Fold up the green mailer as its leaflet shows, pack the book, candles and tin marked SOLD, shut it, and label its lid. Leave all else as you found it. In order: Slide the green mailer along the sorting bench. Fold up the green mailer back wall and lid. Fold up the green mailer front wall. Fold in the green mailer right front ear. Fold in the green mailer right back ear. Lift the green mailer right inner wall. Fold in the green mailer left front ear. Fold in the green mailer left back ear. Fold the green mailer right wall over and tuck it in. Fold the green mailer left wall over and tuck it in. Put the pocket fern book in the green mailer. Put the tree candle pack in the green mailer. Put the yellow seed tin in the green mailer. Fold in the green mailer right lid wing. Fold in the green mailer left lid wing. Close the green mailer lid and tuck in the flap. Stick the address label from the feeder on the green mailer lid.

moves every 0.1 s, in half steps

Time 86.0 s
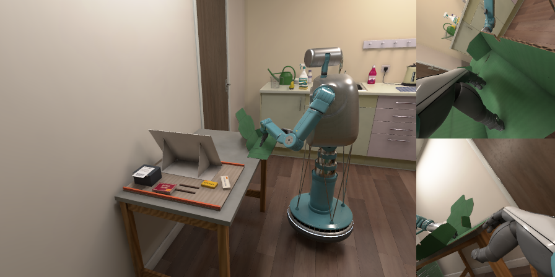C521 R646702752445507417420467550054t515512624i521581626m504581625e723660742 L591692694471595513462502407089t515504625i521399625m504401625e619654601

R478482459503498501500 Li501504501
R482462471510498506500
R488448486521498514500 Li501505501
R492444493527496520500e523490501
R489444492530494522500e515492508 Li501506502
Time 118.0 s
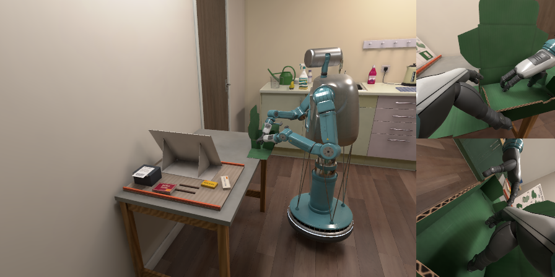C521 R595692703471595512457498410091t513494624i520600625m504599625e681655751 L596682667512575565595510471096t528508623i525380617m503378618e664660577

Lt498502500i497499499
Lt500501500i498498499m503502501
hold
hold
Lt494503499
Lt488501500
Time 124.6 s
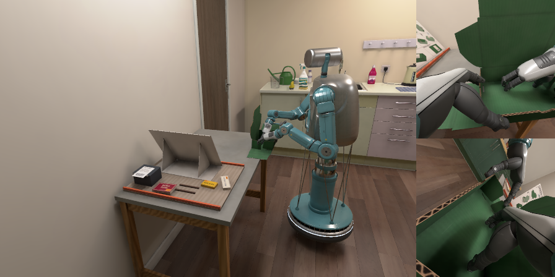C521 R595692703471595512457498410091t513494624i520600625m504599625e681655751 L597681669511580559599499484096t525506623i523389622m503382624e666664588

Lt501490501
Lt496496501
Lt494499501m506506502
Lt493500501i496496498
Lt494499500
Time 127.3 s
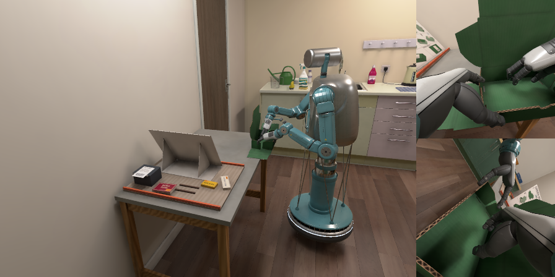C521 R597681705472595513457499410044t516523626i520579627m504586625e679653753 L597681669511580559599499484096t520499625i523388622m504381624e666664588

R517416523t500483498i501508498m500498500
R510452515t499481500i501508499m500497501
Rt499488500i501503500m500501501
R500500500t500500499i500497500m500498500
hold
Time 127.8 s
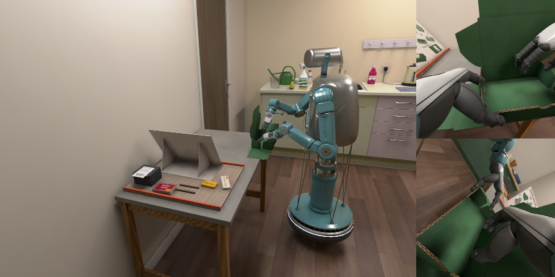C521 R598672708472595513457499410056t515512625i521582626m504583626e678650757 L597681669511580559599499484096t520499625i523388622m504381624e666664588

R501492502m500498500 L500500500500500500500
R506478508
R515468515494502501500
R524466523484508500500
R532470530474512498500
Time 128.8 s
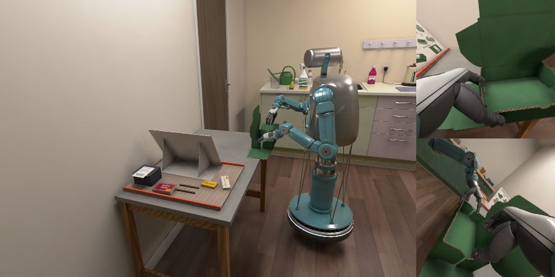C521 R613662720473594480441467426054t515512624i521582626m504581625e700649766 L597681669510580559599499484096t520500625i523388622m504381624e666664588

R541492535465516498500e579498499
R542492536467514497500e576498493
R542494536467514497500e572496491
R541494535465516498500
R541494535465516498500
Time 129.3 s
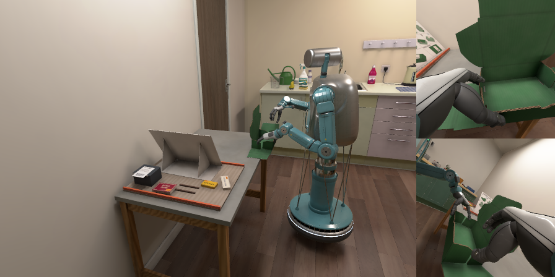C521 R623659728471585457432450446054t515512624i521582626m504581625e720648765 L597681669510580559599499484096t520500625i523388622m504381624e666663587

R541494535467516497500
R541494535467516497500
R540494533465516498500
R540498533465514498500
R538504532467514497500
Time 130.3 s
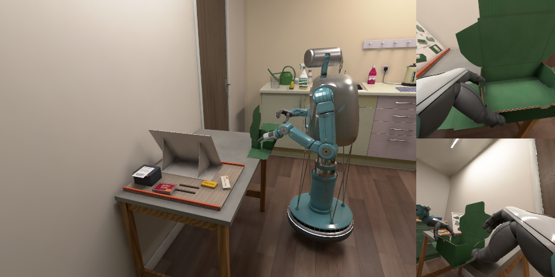C521 R642665747454541422426433508054t515512624i521582626m504581625e738653745 L597681669510580559599499484096t520500625i523388622m504381624e666663588

R519562540464510506500
R514564531469508505500
R505562513475506504500
R492558493485504501500
R480552475494502501500
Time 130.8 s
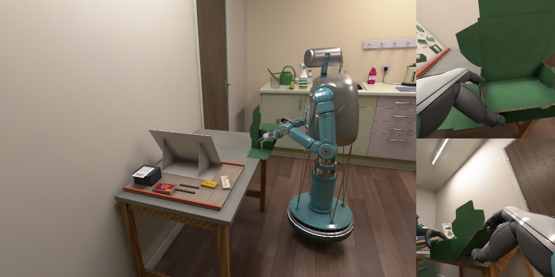C521 R643680750447521418430434528054t515512624i521582626m504581625e729659740 L597681669510580559599499484096t520500625i523388622m504381624e666663588

R478540471
R485522481
R494508492
hold
hold
hold
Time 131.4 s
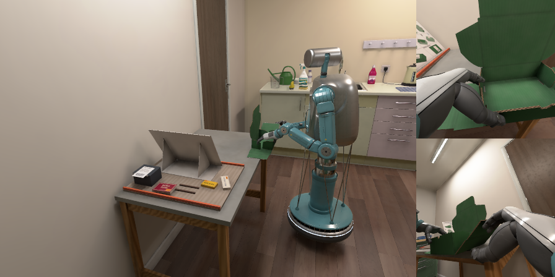C521 R641685747447521418430434528054t515512624i521582626m504581625e725661737 L597681669510580559599499484096t520500625i523388622m504381624e666663588

hold
hold
R500502500 L502498499
hold
R500500500
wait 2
Lt503494500
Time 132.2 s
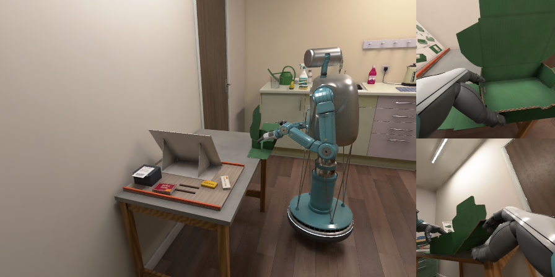C521 R641685747447521418430434528054t515512624i521582626m504581625e725661737 L597681669511580559599499484096t520500625i523388622m504381624e666663587

Lt504488499m505507502
Lt505489499
Lt503494499
Lt501498500m506507502
Lt499498500i496497498
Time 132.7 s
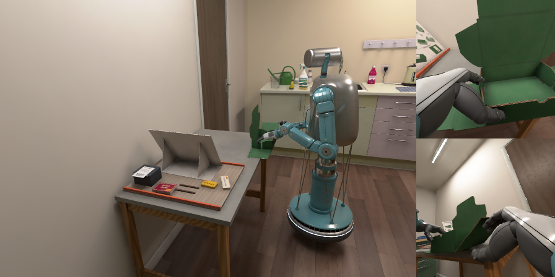C521 R641685747447521418430434528054t515512624i521582626m504581625e725661737 L597681669510580559599499484093t524493624i523388622m504381624e666663587

Lt497498500m506506502
hold
hold
R487484484501498502500
R475468470505494504500
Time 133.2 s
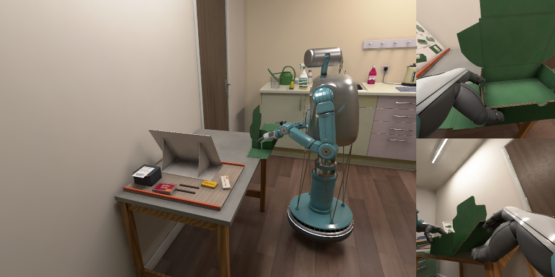C521 R640683746448521417430434528054t515512624i521582626m504581625e726661737 L597681669510580559599499484093t521494624i523390622m505381624e666663587

R470458466516492512500e500502500
R471454468524490519500
R469454467528490523500
R466458462528488523500
R464464458528488523500
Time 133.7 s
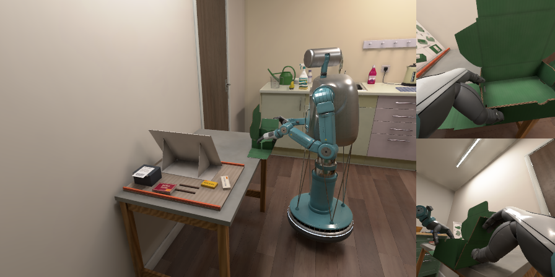C521 R632672736451530418441420506054t515512624i521581626m504581625e723662737 L597681669511580559599499484093t521493624i523390622m505381624e666664587

R460468456530488522500
R461474453532488517500
R462482450533488514500
R464488454535488511500
R468492458535490506500
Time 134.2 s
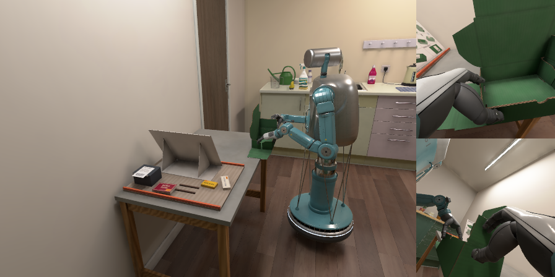C521 R622667723455546424455414475054t515512624i521581626m504581625e715663739 L597681669510580559599499484092t521493624i523390622m505381624e666664588

R476498468535492502500i500500499
R481500474532494501500
R489502483522496499500
R495500491511498499500
hold
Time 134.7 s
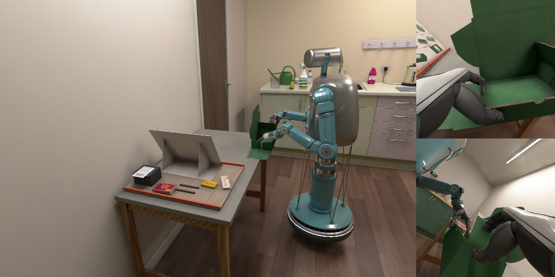C521 R618667718458562434458422454053t515513624i521580625m504581625e712662743 L597681669510580558599499484092t521493624i523390622m505381624e666664588

R499502498i501502501
Ri501503501
hold
hold
R494502494513500495500
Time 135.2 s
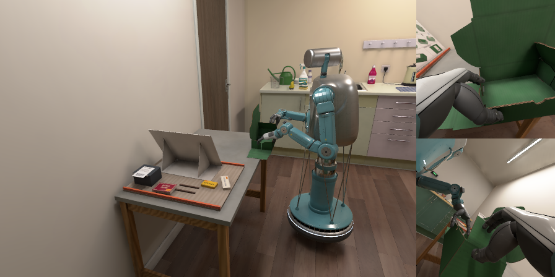C521 R618667718458563434458422453053t515513624i522581625m504581625e712662743 L597681669510580558599499484092t520493624i523390622m505381624e666664588

R492504489527500488500i499502501
R491506487533500485500
R492506489533500485500i499502500
R493510488533498485500
R493516488534500486500
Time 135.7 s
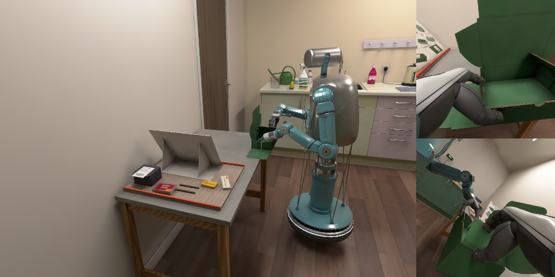C521 R616669716466581452451441435054t515513624i521583626m504581625e710659750 L597681669510580558599499484092t520493624i523390622m505381624e666664588

R494526489532500487500
R494532494528500489500i500499500
R494532494528496489500
R494530492528494489500i500498500
R491526491530492488500
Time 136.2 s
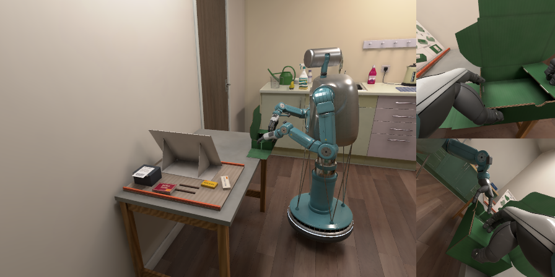C521 R615678714477595479448470420054t515513624i521583626m504581625e704658753 L597681669510580559599499484092t521493624i523390622m505381624e666664588

R491522491532492487500
R494522492534496486500i500499500
R496520493532500487500
R498512496520500491500
hold
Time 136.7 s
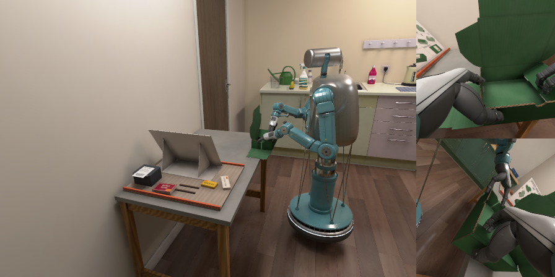C521 R613683713487599505449497414054t515512624i521581626m504581625e694657754 L597681669510580559599499484092t521493624i523390622m505381624e666664588

hold
R500502500
Rt500503500
R503502501t500505500
R504504503t500501500
R504504503499498498500t500506500i500495500m500497500
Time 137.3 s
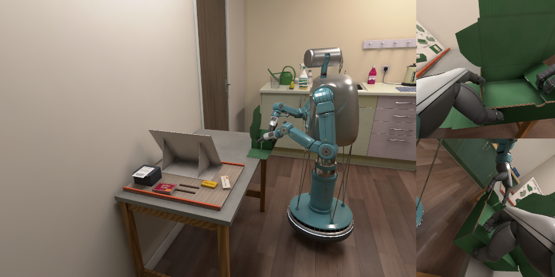C521 R614683714487599505449498414053t515514624i521582626m504582625e694657754 L597681669510580559599499484092t521493624i523390622m505381624e666664588

R504504503501498497500
R504504503t500506500
R504504503t500506499i500495499m500496499
R504504503499498498500
R504504503i500495499m500496499
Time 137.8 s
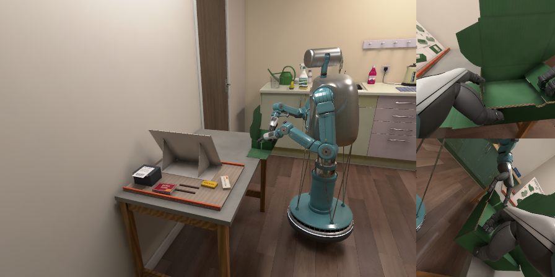C521 R615684714489599505450498413045t515518624i521578625m504579625e694657754 L597681669510580559599499484093t521493624i523390622m505381624e666664588

R504504503t501505500
R505504502502498499500i500496500m500497500
Rm500497500
R503504501499498498500t501504500i500496500m500497500
R504504503499498498500t501504500i500495500m500497500
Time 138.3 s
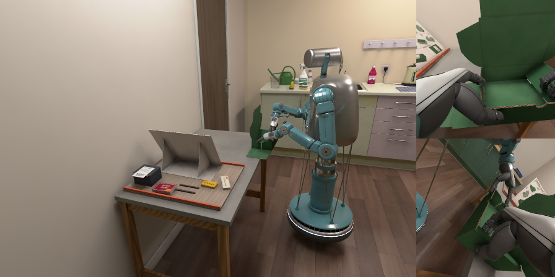C521 R616684715489599505451499413041t515520624i521576625m504577625e695656755 L597681669511580559599499484093t521493624i523390622m505381624e666664587

R504504503t501505500m500497500
R504504503i500495500m500497500
R505504502501498497500t500505499i500494499m500496499
R505504502t500506499i500493499m500496499
Rt500507499i500493499m500496500
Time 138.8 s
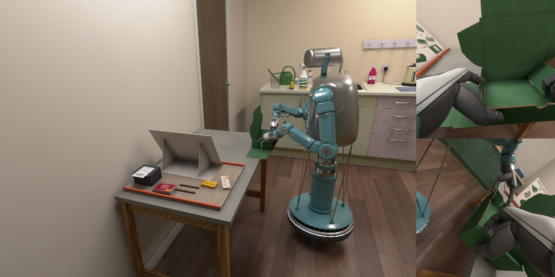C521 R617685715491599505452500412034t515524624i521573625m504573625e695656755 L597681669511580559599499484093t521493624i523390622m505381624e666664587

R503502501t500507499i500493499m500496500
Rt501509499i500493499
Rt501510498i500492499m500495499
Rt501511498i500492499
Rt501512497i500491498m500495499
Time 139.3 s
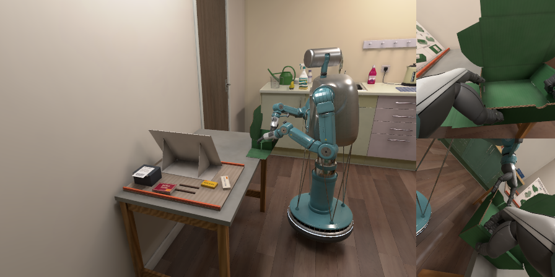C521 R617685715491599505453500412025t515528624i521568625m504568625e695656756 L597681669511580559599499484093t520493624i523390622m505381624e666664587

R501500502498498501500t502513497i500491498m500495499
R502498504495498503500t502513496i500491497
R502496504493500504500t502514496i500491498m500496499
R503496505495500503500t502514496i500491498m501496499
R503496505495500503500t502515496i500490497m501495499 L501500502
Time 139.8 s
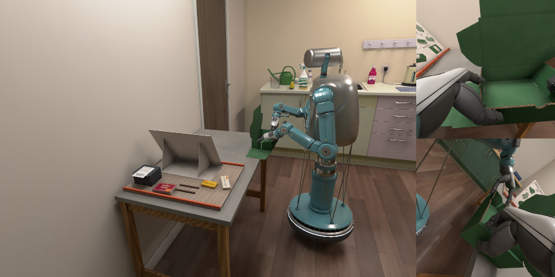C521 R618685716489599501453496412018t515532623i521565625m504565624e697656756 L597681669511580559599499483093t520493624i523390622m505381624e666664587

R501496506495500503500t502516495i499488496m500494498
Rt502517495i499487496m500493498
Rt502518494i499486496m500493498
Rt502519494m500492498
Rt503520493i499485495m500492497
Rt503521492i499484494m500491497
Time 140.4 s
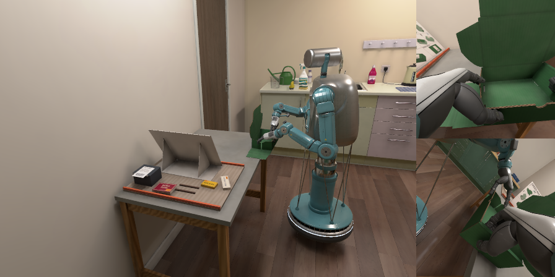C521 R618684717488599499453493412016t515533623i521564625m504564625e698656757 L597681669511580559599499483093t521493624i523390622m505381624e666664587

R501500502498500501500t503522491
R502498504496500500500t503523491i500483494
Rt503524490m501491496
R501500502498502501500t504524490i500482493m501490496
hold
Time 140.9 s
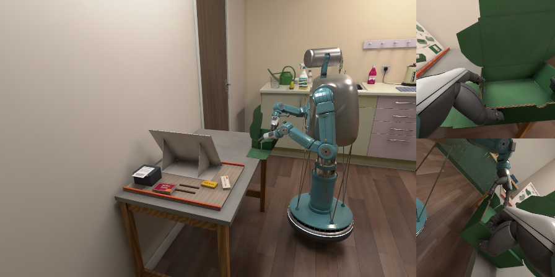C521 R618684717487599497453491412015t515534623i521564625m504564625e699656757 L597681669511580559599499483093t521493624i523389622m506381624e666664587

hold
hold
hold
hold
R500498500498498501500
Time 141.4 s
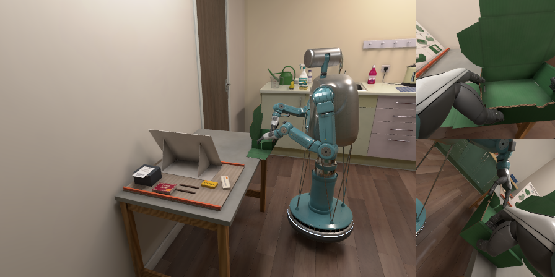C521 R618684717487599497453491412015t515534623i521564625m504564625e699656757 L597681669511580559599499483093t521493624i523389622m506381624e666664587

R499498503495498503500
R497500504493500504500
R499500503493500504500
R498500501493498504500
R498500501493498504500
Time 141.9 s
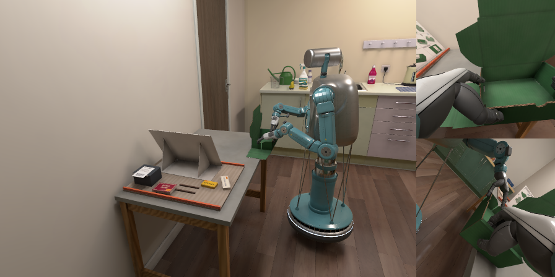C521 R617684718484598491455485412010t516536622i521561624m504562624e701655757 L597681669511580559599499484093t521493624i523389622m505381624e666664587

R498498501494498501500
R498498501494498501500
R498498501493500504500t503521492i499484494m500491497
R499500503493500504500
R499500503493498504500
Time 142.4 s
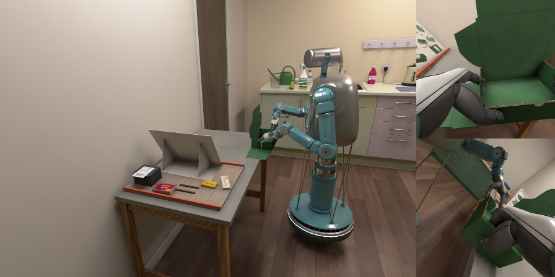C521 R617684718482597485456478413004t516540622i521558624m504560624e702655758 L597681669510580559599499484093t521493624i523389622m505381624e666664588

R496500502493498504500
hold
Lt502499500
Lt503499500
Lt504499500
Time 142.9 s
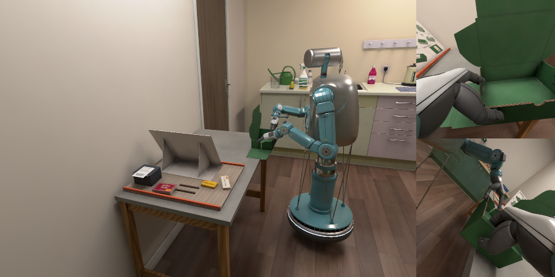C521 R617684718481597483457476413004t516540622i521558624m504560624e702656757 L597681669510580559599499484093t522493624i523389622m505380624e666664588

Rt502517493i499486494
R500502500t502515494i499488495 L501498502489500501500
R500506500t502513495i499489496m500494497 L502498504479500502500t500498500e474504511
R500508500t502512496 L500496504475500504500t499498500e461504507
Rt502511496i500490496 L499496503475500504500t498498500m505507502
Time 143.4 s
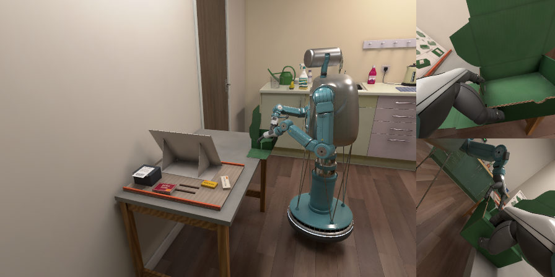C521 R617685718481597482457476413005t515539622i521558624m504560624e703656757 L597680669508588546599499484093t523493624i522388622m506381624e662664590

R500504500m501495497 L501496502475500504500t497498500
Ri500491496 L502494504475500504500e466502521
Rt501510497i499491497 L502484499484500504500
Rm500495498 L501474493496500502500
Rt501511497i499490497m500494498 L500460487512500498500
